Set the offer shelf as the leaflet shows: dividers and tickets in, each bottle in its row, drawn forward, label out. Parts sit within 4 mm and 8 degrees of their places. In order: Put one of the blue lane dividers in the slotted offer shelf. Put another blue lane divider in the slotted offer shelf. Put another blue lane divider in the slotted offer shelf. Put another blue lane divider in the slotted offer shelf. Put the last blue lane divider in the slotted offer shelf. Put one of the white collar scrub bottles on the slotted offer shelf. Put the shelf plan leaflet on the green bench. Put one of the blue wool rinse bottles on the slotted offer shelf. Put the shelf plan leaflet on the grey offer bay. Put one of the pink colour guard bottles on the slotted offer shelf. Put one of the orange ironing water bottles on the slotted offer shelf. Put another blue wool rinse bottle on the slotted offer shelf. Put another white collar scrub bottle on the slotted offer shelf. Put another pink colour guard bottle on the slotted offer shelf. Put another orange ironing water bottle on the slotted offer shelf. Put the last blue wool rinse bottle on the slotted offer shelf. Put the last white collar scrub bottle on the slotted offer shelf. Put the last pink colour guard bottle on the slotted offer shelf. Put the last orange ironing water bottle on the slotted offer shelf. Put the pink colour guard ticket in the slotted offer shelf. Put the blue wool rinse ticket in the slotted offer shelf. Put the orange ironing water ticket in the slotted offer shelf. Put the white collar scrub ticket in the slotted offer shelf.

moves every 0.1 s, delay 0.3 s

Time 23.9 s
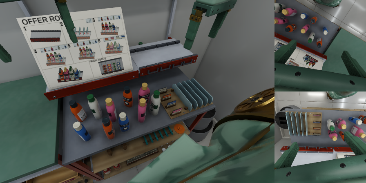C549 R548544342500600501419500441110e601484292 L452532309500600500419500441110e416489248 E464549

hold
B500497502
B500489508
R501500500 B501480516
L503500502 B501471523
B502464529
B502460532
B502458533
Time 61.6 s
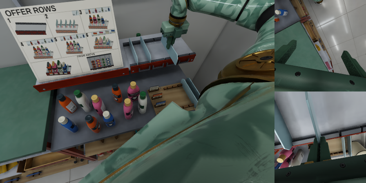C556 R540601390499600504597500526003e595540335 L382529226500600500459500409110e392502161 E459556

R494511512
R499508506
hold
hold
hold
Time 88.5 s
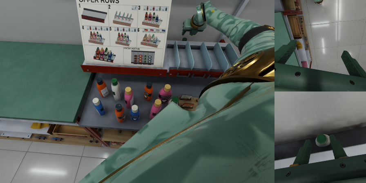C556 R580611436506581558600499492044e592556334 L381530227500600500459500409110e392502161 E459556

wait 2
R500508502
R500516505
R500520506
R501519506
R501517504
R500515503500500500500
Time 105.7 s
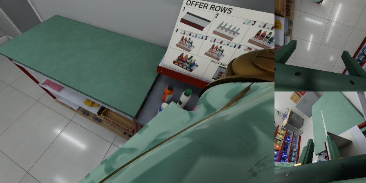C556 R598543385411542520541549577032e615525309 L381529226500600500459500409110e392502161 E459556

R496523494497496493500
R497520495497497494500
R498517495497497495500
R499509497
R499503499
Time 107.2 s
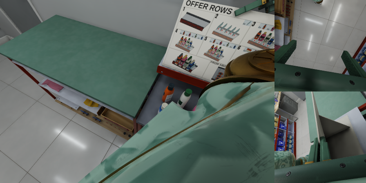C556 R596558381417556508541549577003e615525309 L381529226500600500459500409110e392502161 E459556

R496483500
R490485501
R483489503
R475492505499500501500
R469495506498500501500
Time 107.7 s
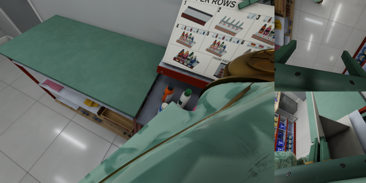C556 R594551382418556509541548577003e615522308 L381529226500600500459500409110e392502161 E459556

R462497508
R457498509498501501500e499507505
R455498509e497507509
R455498509498500500500e495507511
R453499509497501500500
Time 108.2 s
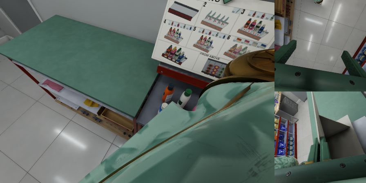C556 R578549386418556509542549576003e615523308 L381529226500600500460500409110e392502161 E459556

R453498510497501501500
R454498510
R454498510498500501500
R454499510498501501500
R454500510498501501500
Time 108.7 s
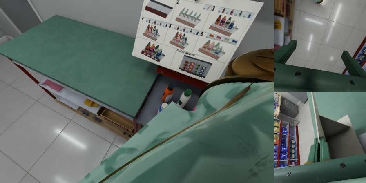C556 R550548392418556508543552573003e611527317 L381530227500600500460500409110e392502161 E459556

R454500510498501500500
R453500510
R454500510498500501500
R453499510
R454498510
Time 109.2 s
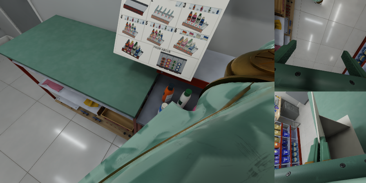C556 R525548398418557509545554571003e601532329 L381530227500600500459500409110e392502161 E459556

R453498511
R454498510
R456500509500500501500
R461503508501500501500
R465507506501499501500
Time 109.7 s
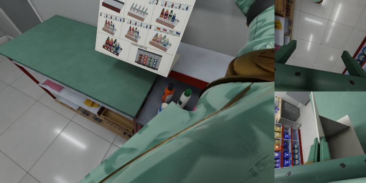C556 R502548403418556508544555571003e588538340 L381530227500600500459500409110e392502161 E459556

R471512503502498500500
R475518500502498500500e486504505
R479524497502498500500e492506502
R482530493503498499500e494512501
R485536490503497499500e497515499
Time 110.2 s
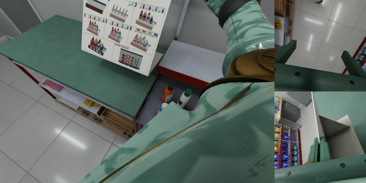C556 R481553406417555508543553574003e572541348 L381530227500600500459500409110e392502161 E459556

R488540488502497500500
R492539488
R495536489500499499500
R498529492500499499500
R499523495
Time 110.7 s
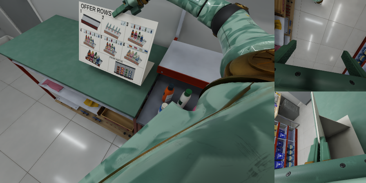C556 R472573402417555508540548578003e571550347 L381530227500600500459500409110e392502161 E459556

R500517497
R500511498
R500505499
hold
hold
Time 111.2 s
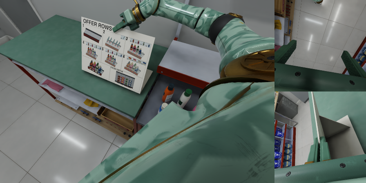C556 R471585400417556508539548579003e571554346 L381530227500600500459500409110e392502161 E459556

R501499499
hold
R501500500
R501502500
R500504499
R500504499
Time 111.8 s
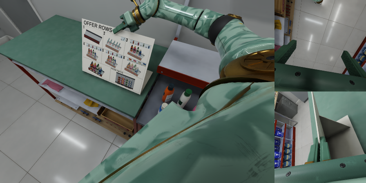C556 R471586399417556508540548579003e571554346 L381530227500600500459500409110e392502161 E459556

R501504499
R501504499
R501505499
R500506500
R500498500
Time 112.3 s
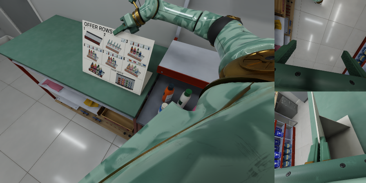C556 R471589399417555508539548578003e571555346 L381530227500600500459500409110e392502161 E459556

hold
hold
hold
R500499499
hold
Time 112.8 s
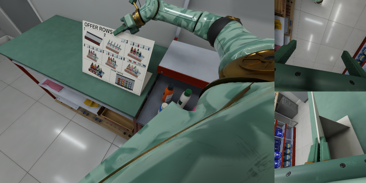C556 R471589399417555507539548578003e571555346 L381530227500600500459500409110e392502161 E459556

R500500500500500499529
R500500500
hold
hold
R501496501502501502500
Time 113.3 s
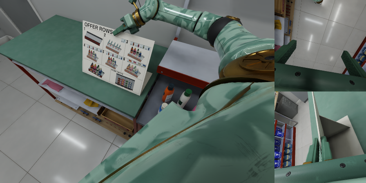C556 R471589400417556508539548578032e570555346 L381530227500600500459500409110e392502161 E459556

R503488506504504507500
R505481510505507511500
R506478510506507512500
R510484509504507508500
R519498507498506501500
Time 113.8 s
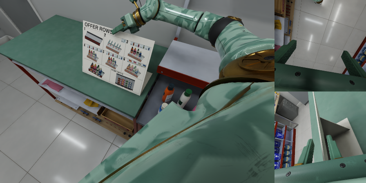C556 R472586401414550513540548579032e574556345 L381530227500600500459500409110e392502161 E459556

R532508506492507494500
R545514508488510489500
R555517509486512487512
R561520509485514485500
R563520510485516485500
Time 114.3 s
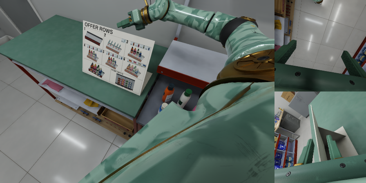C556 R483583406416548524549551571032e583551342 L381530227500600500459500409110e392502161 E459556

R564520511486517485500
R566521510487518484500
R565520510489519484500
R565519511491520484500
R566519511492521485500
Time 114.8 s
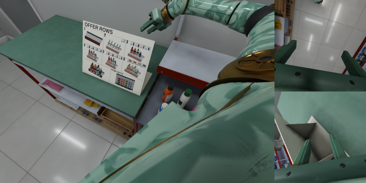C556 R517594412440575528579549538044e593543337 L381530227500600500459500409110e392502161 E459556

R566519510494521485500
R567519510495522484500
R566518511497522484500
R566519511499522484500
R562520510500521485500
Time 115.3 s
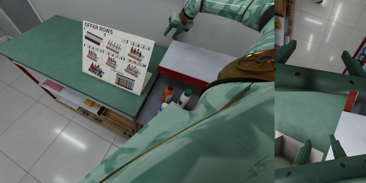C556 R549603417471590532595530502044e596540334 L381530227500600500459500409110e392502161 E459556

R556520510502519486500
R543519509503515489500
R525518507502509493500
R512515505501504496500
R504507502
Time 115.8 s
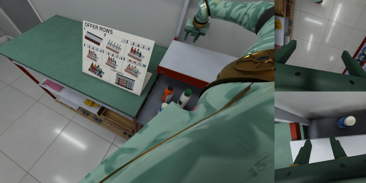C556 R586615423512593534592503461044e594544336 L381530227500600500459500409110e392502161 E459556

hold
hold
hold
R508504498
R517508496501500500500
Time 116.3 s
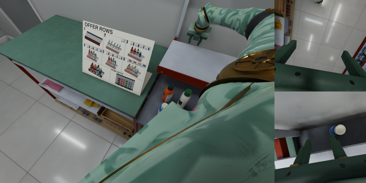C556 R591619424519592535589499455044e592546337 L381530227500600500459500409110e392502161 E459556

R525511494502500499500
R528514492502500499500
R526513493
R521512495501500500500
R511514499
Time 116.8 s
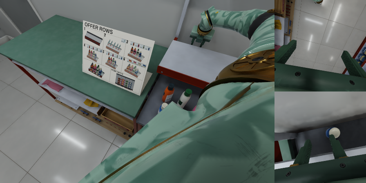C556 R597623423519591536589499455044e594546336 L381530227500600500459500409110e392502161 E459556

R505516501
R502516503
R501513503
R500507502
hold
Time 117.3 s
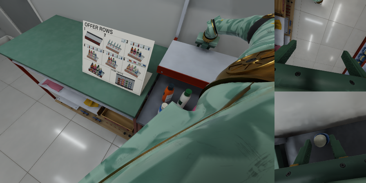C556 R606632421519591537590499456044e592551336 L381530227500600500459500409110e392502161 E459556

hold
hold
R500500500500500499460
R500500500500500499460
R500500499500500500461
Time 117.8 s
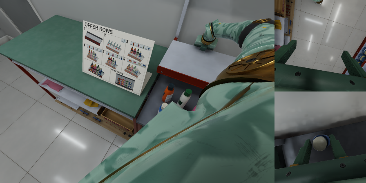C556 R606634422519591537590499456044e591553336 L381530227500600500459500409110e392502161 E459556

hold
R501495500
R500487500
R500476499500501501500
R501467497500503501500
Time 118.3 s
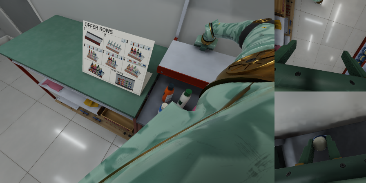C556 R606634422520591537590499456029e591552336 L381530227500600500459500409110e392502161 E459556

R503461495500505500500
R504457494500506500500
R505456494500508501500
R505454494500509500500
R505454494500509500500
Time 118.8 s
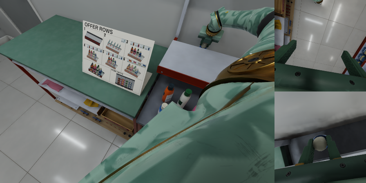C556 R607616420522591536586499450029e598541332 L381530227500600500460500409110e392502161 E459556

R504454494501508500500
R503455492501508500500
R502455489500509500500e508489490
R501457486500509501500
R500457485500509501500
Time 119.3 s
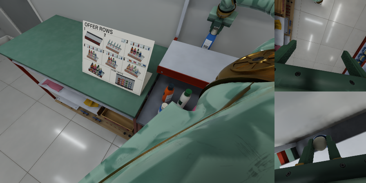C556 R610594417527590533578499438029e602532328 L381530227500600500459500409110e392502161 E459556

R500461485499508500500
R500471489499506500500
R500483494500504500500
R500493498
R500498499
